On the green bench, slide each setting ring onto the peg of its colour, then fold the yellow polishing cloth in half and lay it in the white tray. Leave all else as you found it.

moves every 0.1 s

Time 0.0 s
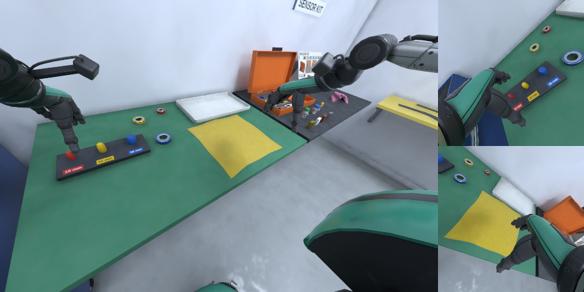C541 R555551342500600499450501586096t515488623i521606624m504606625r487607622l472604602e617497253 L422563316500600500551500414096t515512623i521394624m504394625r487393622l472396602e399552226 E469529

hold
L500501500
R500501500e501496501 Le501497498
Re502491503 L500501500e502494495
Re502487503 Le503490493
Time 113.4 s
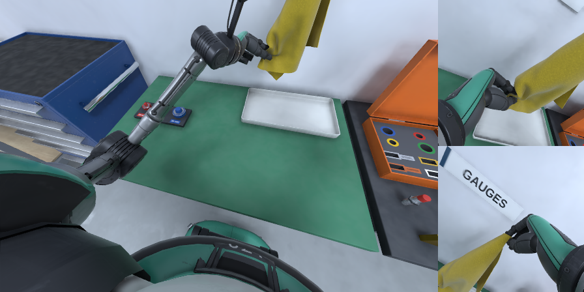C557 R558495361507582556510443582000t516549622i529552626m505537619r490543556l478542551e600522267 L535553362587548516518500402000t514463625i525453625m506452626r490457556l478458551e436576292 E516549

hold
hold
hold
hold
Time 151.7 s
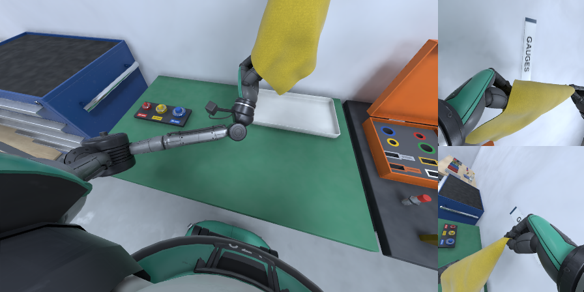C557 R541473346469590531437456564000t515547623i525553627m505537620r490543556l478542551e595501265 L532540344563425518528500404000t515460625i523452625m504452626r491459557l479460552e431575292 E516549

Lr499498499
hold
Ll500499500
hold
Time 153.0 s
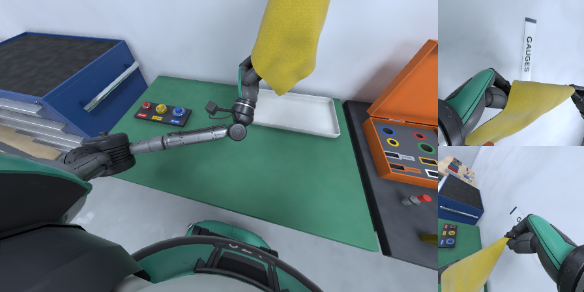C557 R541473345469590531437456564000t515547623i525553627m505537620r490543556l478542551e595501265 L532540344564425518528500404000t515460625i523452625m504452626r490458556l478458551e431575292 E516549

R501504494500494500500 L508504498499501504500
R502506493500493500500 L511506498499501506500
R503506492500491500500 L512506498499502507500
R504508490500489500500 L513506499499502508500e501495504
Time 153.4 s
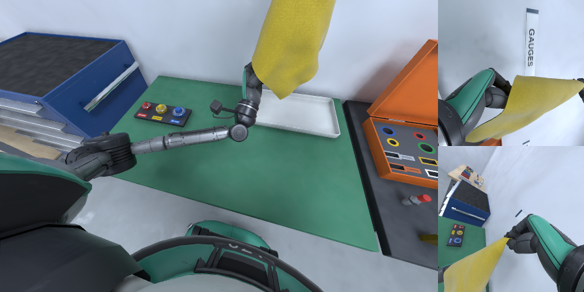C557 R542476342466590527429456556000t515547623i525553627m505537620r490543556l478542551e596504265 L537543343571431518525501403000t515460625i523452625m504452626r490458556l478458551e431575292 E516549

R504509489500488500500 L514507500498502509500
R504510488500487500500 L515507501498502510500
R504511488500486500500 L515507501498502511500
R505512487500485500500 L515507503498502511500
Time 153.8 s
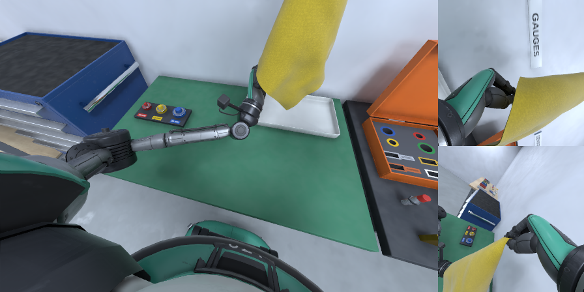C557 R543481337461590520420456540000t515547623i525553627m505538620r490543556l478542551e598509266 L544547344581443518522502403000t515460625i523452625m505452626r490458556l478458551e432573293 E516549

R505512486499484500500 L514506504498502511500
R505512486499484500500 L513505505498502512500
R504513485500483500500 L511505506498502513500
R504513485500483500500 L508503508498503513500
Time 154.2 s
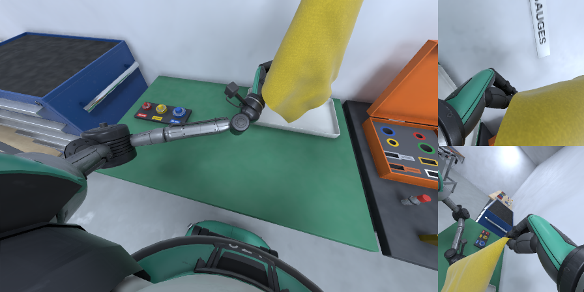C557 R546487330457590510412456519000t515547623i525553626m505538620r490543556l478542551e598513267 L550550347590459516519502402000t515460625i523451625m505452626r490458556l478458551e432571295 E516549

R504513485499483500500 L505502509498503513500
R504513485499483500500e498504503 L500500511498502513500
R504513485500483500500 L497499511498502513500
R504512485500483499500 L494498511498502513500
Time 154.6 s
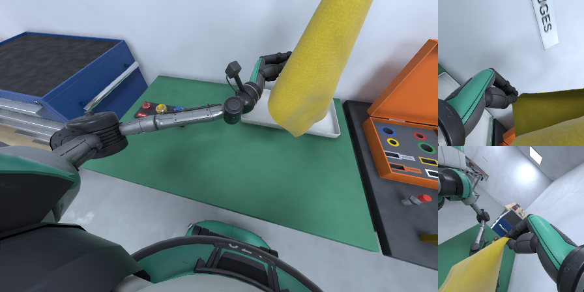C557 R547492323456590499410456497000t515547623i525553626m505538620r490543556l478542551e597516268 L550550351596477514515502401000t515460625i523451625m505452626r490458556l478458551e428564299 E516549

R503512486500484499500 L491496510498502512500
R503511487499485500500 L487494510498502512500
R504510487499486500500 L486493509498502511500
R503508490500489499500 L488490510498502511500
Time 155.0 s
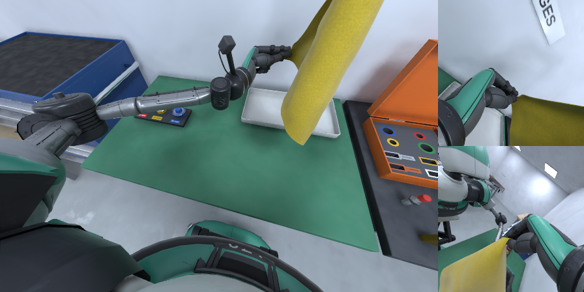C557 R549497317457590490413456478000t515547623i525553626m505538620r490543556l478542551e595519270 L545548355599494511511501401000t515460625i523451625m505452626r490457556l478458551e421553301 E516549

R501506493500492499500 L492488511498502510500e490462507
L496486511498502508500e496450510
R501500498 L498486511499502507500e502436510
R501500499 L498487512499501506500e508432507
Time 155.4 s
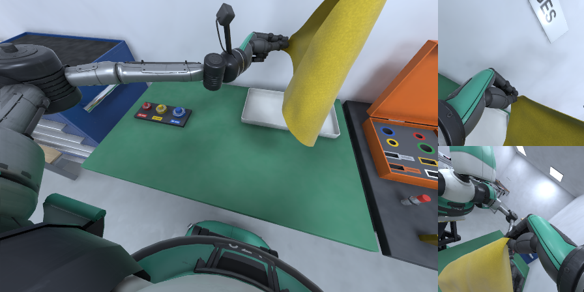C557 R550499316459590487414457473000t515547623i525553626m505538620r490543556l478542551e595520270 L543543360600505508508500400000t515460625i523451625m505452626r490457556l478458551e419533305 E516549

R500499500500499500500 L498486512499500506500e509436501
L498490509499500505500e510457499
Le503480498
R500500499 L499499501
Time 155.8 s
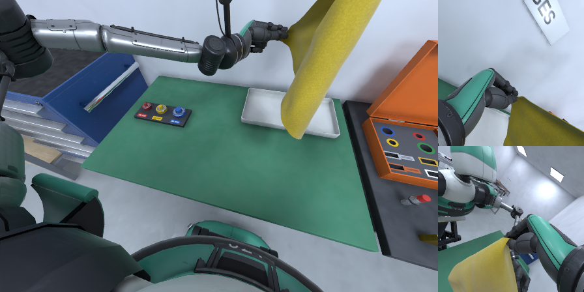C557 R549499316459590487414457473000t515547623i525553626m505538620r490543556l478542551e594519271 L542540363599510508508500400000t515460625i523451625m505452626r490457556l478458551e422515305 E516549

hold
hold
hold
hold
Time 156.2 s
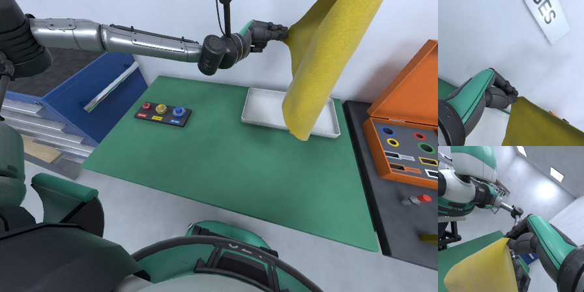C557 R549499316459590487414457473000t515547623i525553626m505538620r490543556l478542551e594519271 L542540363599510508508500400000t515460625i523451625m505452626r490457556l478458551e422514305 E516549

R500498499 L501499499
hold
R500499499
hold
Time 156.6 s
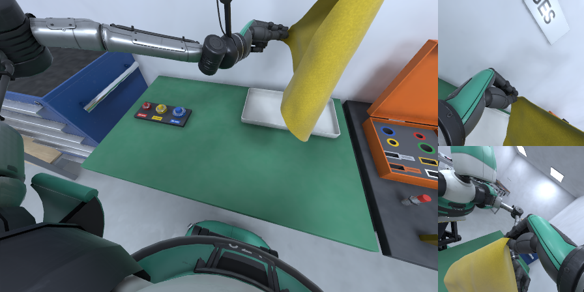C557 R550498316459590487414457473000t515547623i525553626m505538620r490543556l478542551e594519271 L543540363599510508508500400000t515460625i523451625m505452626r490457556l478458551e422514305 E516549

hold
hold
hold
hold
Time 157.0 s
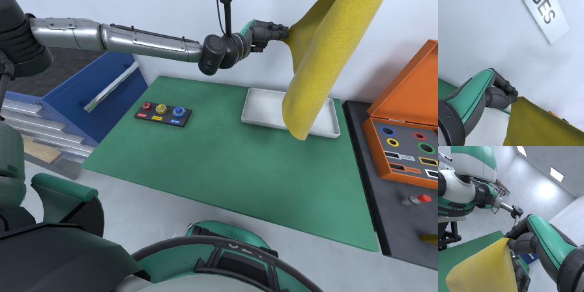C557 R550498316459590487414457473000t515547623i525553626m505538620r490543556l478542551e594519271 L543540363599510508508500400000t515460625i523451625m505452626r490457556l478458551e422514305 E516549

hold
hold
hold
hold
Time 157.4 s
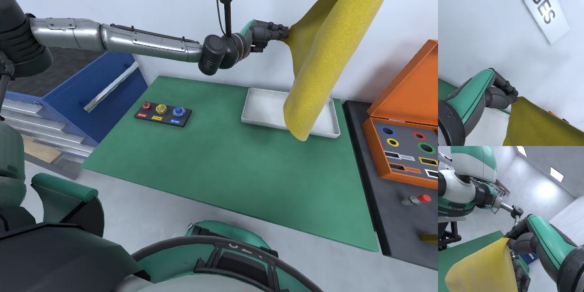C557 R550498316459590487414457473000t515547623i525553626m505538620r490543556l478542551e594519271 L543540363599510508508500400000t515460625i523451625m505452626r490457556l478458551e422514305 E516549

hold
hold
hold
hold
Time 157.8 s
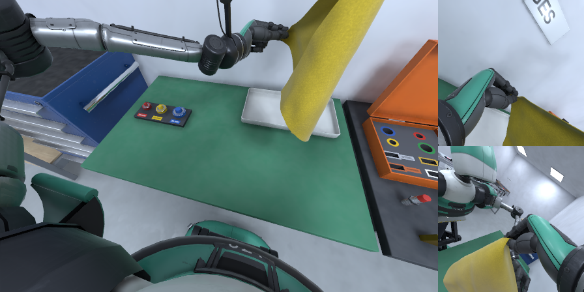C557 R550498316459590487414457473000t515547623i525553626m505538620r490543556l478542551e594519271 L543540363599510508508500400000t515460625i523451625m505452626r490457556l478458551e422514305 E516549

hold
hold
hold
hold
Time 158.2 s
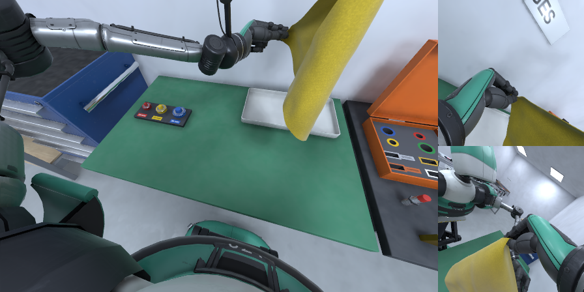C557 R550498316459590487414457473000t515547623i525553626m505538620r490543556l478542551e594519271 L543540363599510508508500400000t515460625i523451625m505452626r490457556l478458551e422514305 E516549

hold
hold
hold
hold
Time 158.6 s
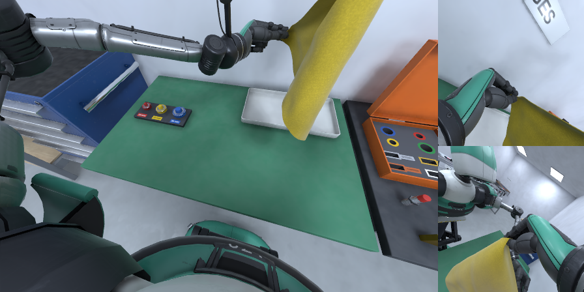C557 R550498316459590487414457473000t515547623i525553626m505538620r490543556l478542551e594519271 L543540363599510508508500400000t515460625i523451625m505452626r490457556l478458551e422514305 E516549

hold
hold
hold
hold
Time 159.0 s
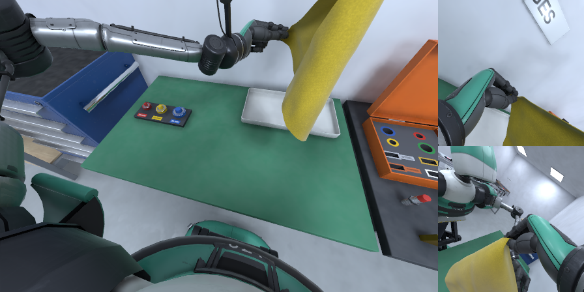C557 R550498316459590487414457473000t515547623i525553626m505538620r490543556l478542551e594519271 L543540363599510508508500400000t515460625i523451625m505452626r490457556l478458551e422514305 E516549

hold
hold
hold
hold
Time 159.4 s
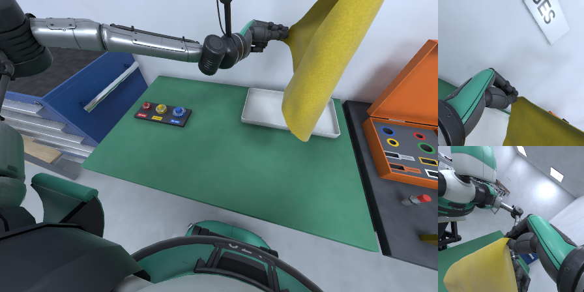C557 R550498316459590487414457473000t515547623i525553626m505538620r490543556l478542551e594519271 L543540363599510508508500400000t515460625i523451625m505452626r490457556l478458551e422514305 E516549

hold
hold
hold
hold
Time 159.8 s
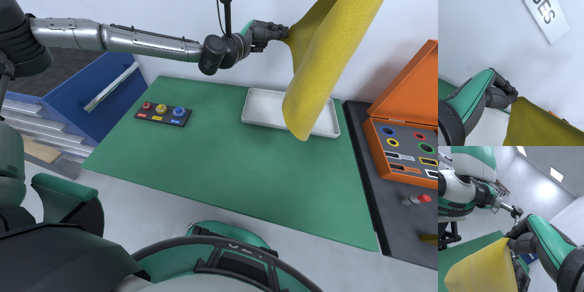C557 R550498316459590487414457473000t515547623i525553626m505538620r490543556l478542551e594519271 L543540363599510508508500400000t515460625i523451625m505452626r490457556l478458551e422514305 E516549

hold
hold
hold
hold
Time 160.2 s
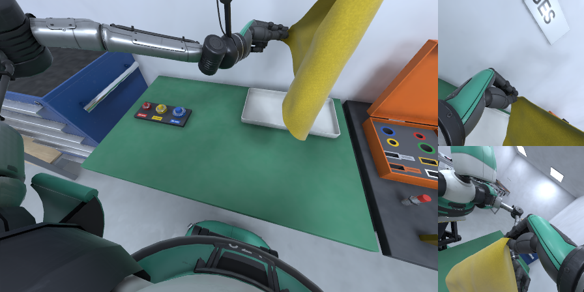C557 R550498316459590487414457473000t515547623i525553626m505538620r490543556l478542551e594519271 L543540363599510508508500400000t515460625i523451625m505452626r490457556l478458551e422514305 E516549

hold
R503500500499505500500 L499499500501502502500
R506500500499510500500 L498499501502504503500
R509501500499512500500 L498498502502505504500
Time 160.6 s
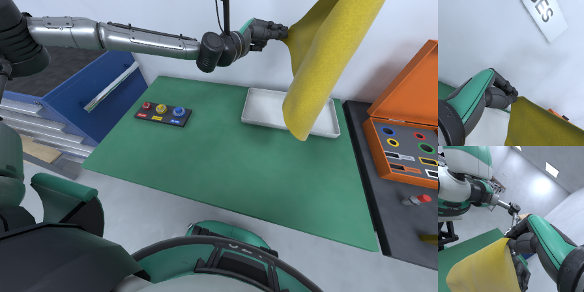C557 R551499316458590490412457481000t515547623i525553626m505538620r490543556l478542551e597521269 L542540363599513504504502400000t515460625i523451625m505452626r490457556l478458551e422514305 E516549

R510501500499512499500 L498498502502506504500e498495498
R511502501500513499500 L497497503503506504500
R511502501500514499500 L496497503504506504500e497497498
R513503502499515499500 L496496503504507504500e496500498
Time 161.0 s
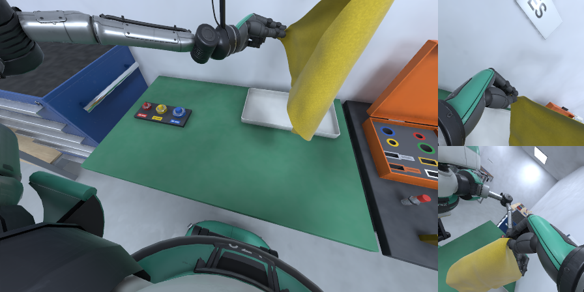C557 R556500317458591498409458500000t515547623i525553626m505538620r490543556l478542551e604524264 L541539364598519496494507400000t515460625i523451625m505452626r490457556l478458551e421513304 E516549

R514503502499515499500 L496496502504507504500e495505499
R515504503499516499500e518505482 L496496502505508504500e495512499
R515505504499517500500 L497497501505508504500e495517501
R516503504499517500500 L496493502505507505500
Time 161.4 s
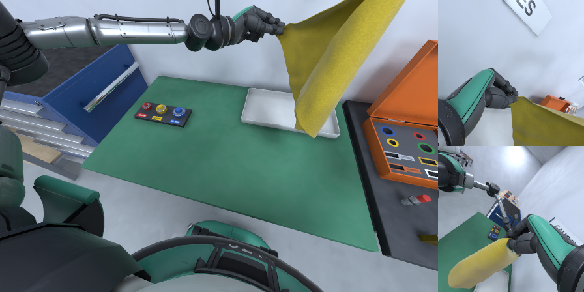C557 R563502319460591507412459523000t515547623i525553626m505538620r490543556l478542551e611526257 L539538364596526486482512402000t515460625i523451625m505452626r490457556l478458551e418517304 E516549

R517506504499517499500 L496496501505507506500
R517506504499517499500 L496494501506507507500
R517506505499517499500 L496494501506507508500
R517507506499518499500 L497493500505506509500
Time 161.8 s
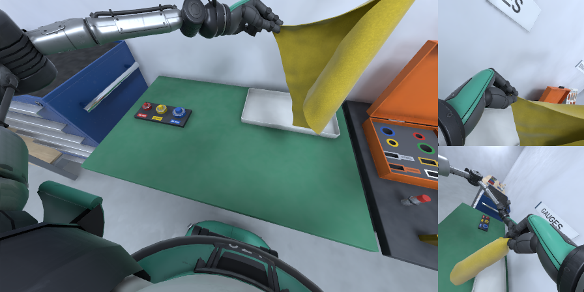C557 R570505322464592515420461545000t515547623i525553627m505538620r490543556l478542551e617528249 L537536365590538479471518406000t515460625i523452625m505452626r490457556l478458551e417521304 E516549

R517508506499518499500 L498494500505505510500
R517508506499518499500 L499494499506505511500
R517509507499519498500 L499494499505504512500
R516510508499519498500 L499494498505503512500
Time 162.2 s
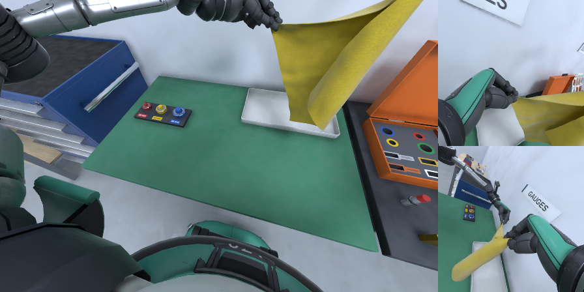C557 R578509325471593523435464567000t515547623i525553627m505537620r490543556l478542551e621530242 L536534364581554477462519410000t515460625i523452625m505452626r490457556l478458551e419516304 E516549

R515510508499518499500e505501491 L499494498506502512500e506475497
R515511508499518499500e507498484 L499494497506501512500
R515511508500518499500 L500494496505500513500
R515510508500518499500 L500494496506499513500
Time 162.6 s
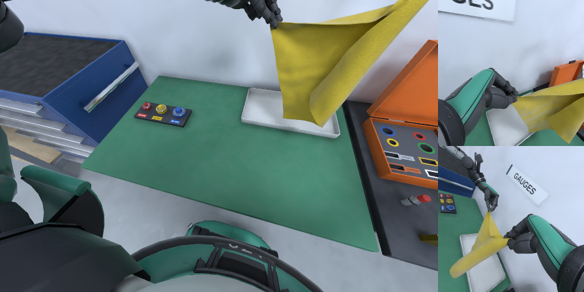C557 R585514329479594528455465582000t515547623i525553627m505537620r490543556l478542551e624530235 L536533363569570481457518412000t515460625i523452625m505452626r490457556l478458551e422505302 E516549

R513512509499518499500 L500494496506498512500
R513512510499518499500 L500495496506497512500
R512511510499517499500 L501496496506496511500
R511511509499517499500 L502496495506496510500
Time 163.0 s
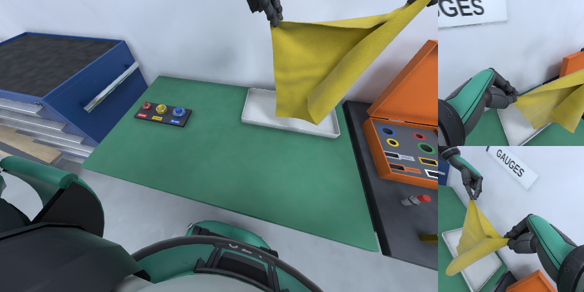C557 R591519334488594531478467592000t515547623i525553627m505537620r490543556l478542551e625530232 L535531362557582491458519411000t515460625i523452625m505452626r490457556l478458551e426494299 E516549

R511511508499517498500 L502496495506495510500
R509511508499516498500 L501496495506494509500e511480490
R508510508499516499500 L501496495506494508500e508486493
R507510509499515499500 L502498495506494508500e508490495
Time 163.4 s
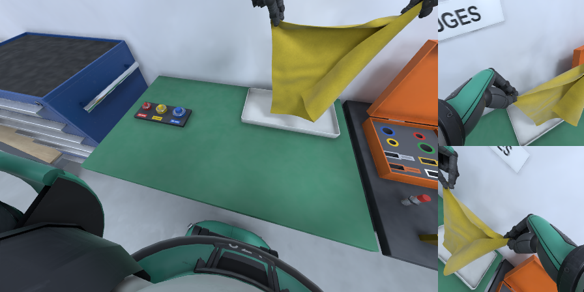C557 R595524337498595531500469595000t515547623i525553627m505537620r490543556l478542551e625530233 L536530361546589503463522410000t515460625i523452625m505453626r490457556l478458551e430485295 E516549

R507508508499514499500 L502497495506494507500e507492496
R506508507499513499500 L502498495506493505500e506495498
R505506506500513499500 L502496496506493504500e505497499
R504506505500512499500 L502498496505493503500e506498500
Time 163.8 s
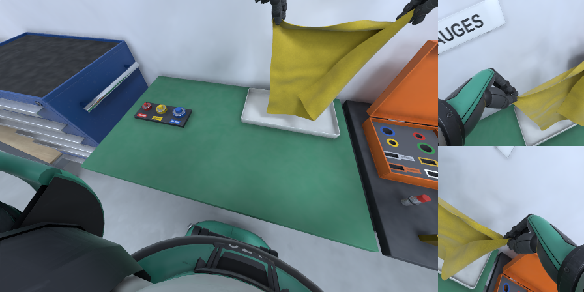C557 R598527340505595530518470594000t515547623i525553627m505537620r490543556l478542551e624530235 L536529359538591515471527408000t515460625i523452625m505453626r490457556l478458551e433483294 E516549

R503506504499511499500 L502500497504494503500e506498500
R501503503499507499500
L500500499
L499500500500499500500
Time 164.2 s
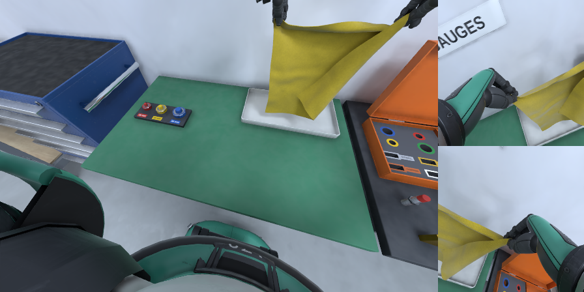C557 R599529341508596528526471592000t515547623i525553627m505537620r490543556l478542551e623530238 L537529359536591519474529408000t515460625i523452625m505453626r490457556l478458551e434482294 E516549

R500499499
L500499499
hold
hold
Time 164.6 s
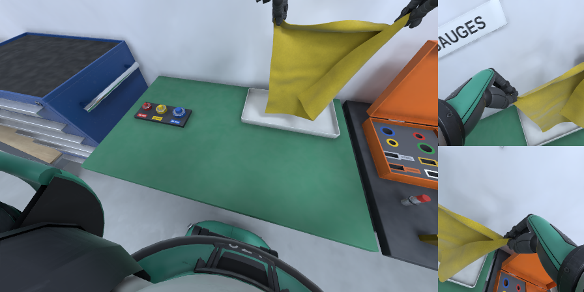C557 R599529341508596528526470592000t515547623i525553627m505537620r490543556l478542551e623530238 L537529359536591519475529408000t515460625i523452625m505453626r490457556l478458551e434482294 E516549

L500500500
hold
hold
hold
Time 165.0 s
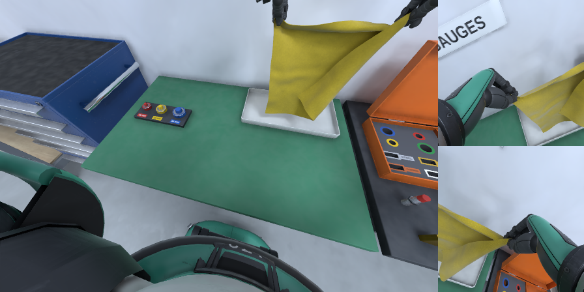C557 R599529341508596528526471592000t515547623i525553627m505537620r490543556l478542551e623530238 L537529359536591519475529408000t515460625i523452625m505453626r490457556l478458551e434482294 E516549

hold
hold
hold
R501500502504498500500 L500500503
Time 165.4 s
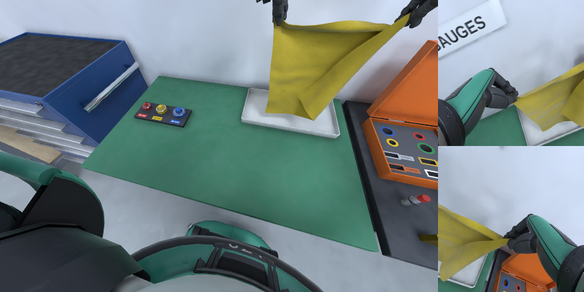C557 R599529341508596528526471592000t515547623i525553627m505537620r490543556l478542551e623530238 L537529359536591519475529408000t515460625i523452625m505453626r490457556l478458551e434482294 E516549

R502500505507495501500 L501500506
R504501507509494501500 L503500508
R504501509510493501500 L504500510501500500500
R505501511511493501500 L504500513
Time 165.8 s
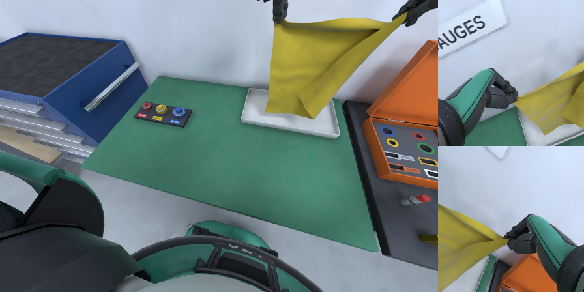C557 R600529345503591542517458589000t515547623i525553627m505537620r490543556l478542551e625532233 L538529363536591520475530408000t515460625i523452625m505453626r490457556l478458551e436483295 E516549

R505501514512493501500 L504500515
R506501516513492501500 L504500517501500499500
R506502516513491501500 L505501518e510504504
R507502516514491501500 L505500518501500500500
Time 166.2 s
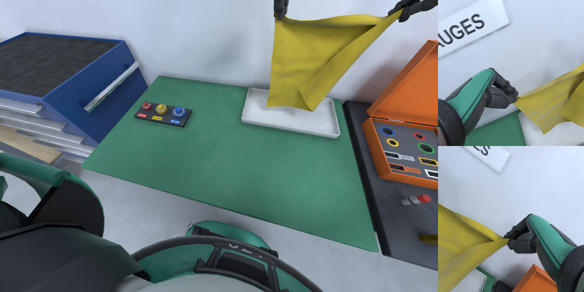C557 R602529352497583556508444583000t515547623i525553627m505537620r490543556l478542551e625536230 L540529370537591520475531408000t515460625i523452625m505453626r490457556l478458551e440485297 E516549

R507502516514491501500 L505500518501500500500
R507502516514491501500e500505498 L505501518
R506503517514491501500 L505501518501500500500
R506502517514491501500 L505500517502500500500
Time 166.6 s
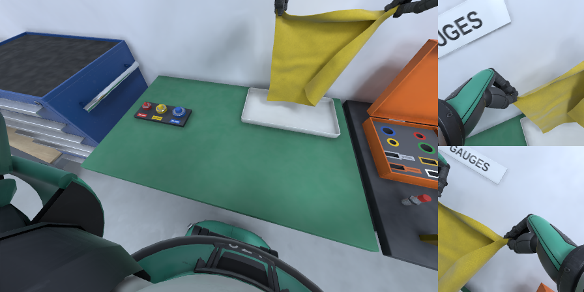C557 R604530360487570571499429570000t515547623i525553626m505537620r490543556l478542551e625539230 L542530378536591521474531408000t515460625i523452625m505453626r490457556l478458551e445489300 E516549

R506502516514491501500 L505500517
R507502516513492501500e490522515 L505500517501500499500
R507502516512493501500 L504501516
R506503515512493501500 L504500515
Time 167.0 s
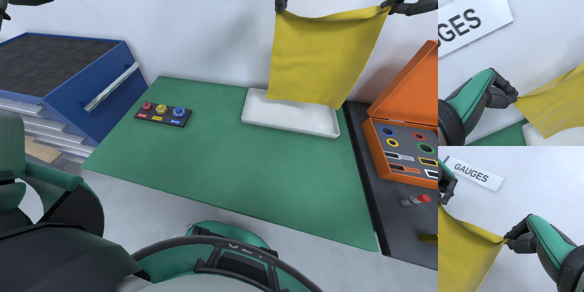C557 R607530368475553581492416553000t515547623i525553626m505537620r490543556l478542551e621548236 L544530386537590522474532409000t515460625i523452625m505453626r490457556l478458551e450493303 E516549

R506503513512492501500 L504500514501500500500
R505503511512492501500 L503500513
R504503510512493501500 L503500510501500499500
R503502508511494500500 L502499507
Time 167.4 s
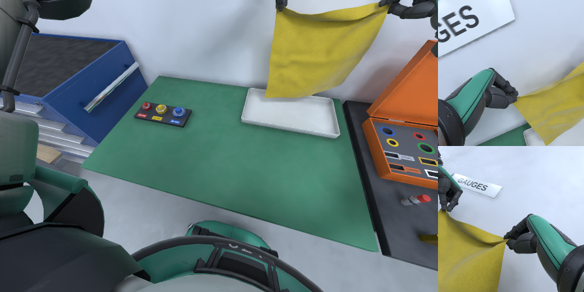C557 R609531373465538585488408536000t515547623i525553626m505537620r490543556l478542551e609560248 L545531391537590523475533409000t515460625i523452625m505453626r490457556l478458551e454497304 E516549

R502501506509495500500 L501499505501500500500
R500500503506496500500 L500500504
R500500501503498500500
L500499500
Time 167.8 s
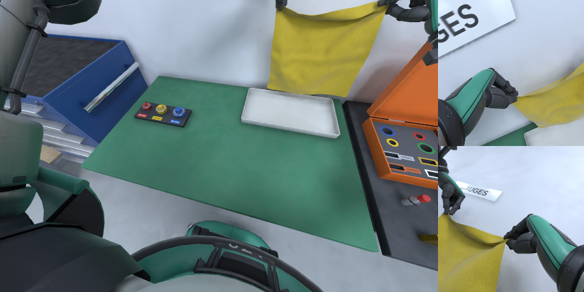C557 R609531375461531586487405529000t515547623i525553626m505537620r490543556l478542551e604561253 L546531392537590523474534409000t515460625i523452625m505453626r490457556l478458551e455498305 E516549

R500499499
hold
hold
hold
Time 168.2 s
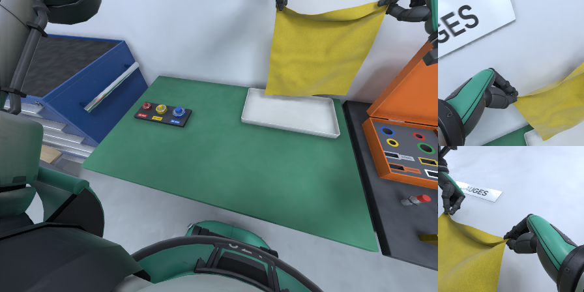C557 R609531375461531586487405529000t515547623i525553626m505537620r490543556l478542551e604561253 L546531392537590523474534409000t515460625i523452625m505453626r490457556l478458551e456498305 E516549

L499499500
hold
hold
hold
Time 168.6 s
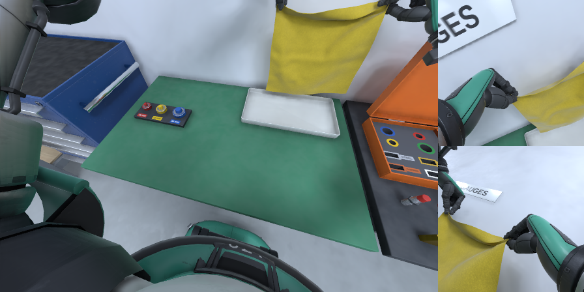C557 R609531375461531586487405529000t515547623i525553626m505537620r490543556l478542551e604561253 L546531393537590523474534409000t515460625i523452625m505453626r490457556l478458551e455498305 E516549

hold
hold
hold
hold
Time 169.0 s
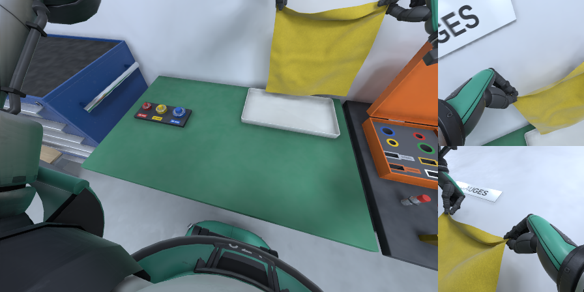C557 R609531375461532586487405529000t515547623i525553626m505537620r490543556l478542551e604561253 L546531393537590523475534409000t515460625i523452625m505453626r490457556l478458551e455498305 E516549

hold
hold
hold
hold
